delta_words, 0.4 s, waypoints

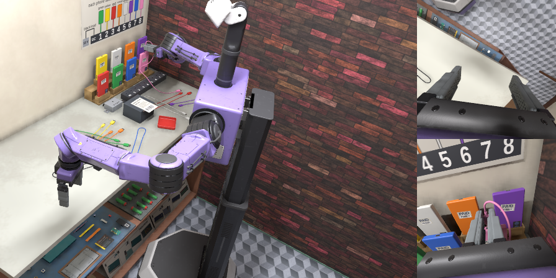R -162 1013 2127, -86 17 48, 48 0 88, 12. L -272 1016 965, 0 100 0, -16 0 -99, 94. Base. Camera 1215, 11 59 80, 98 -18 0

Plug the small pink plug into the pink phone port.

R left 1 down 8 near 1 tipnear 1 close 11 L right 0 B500500500
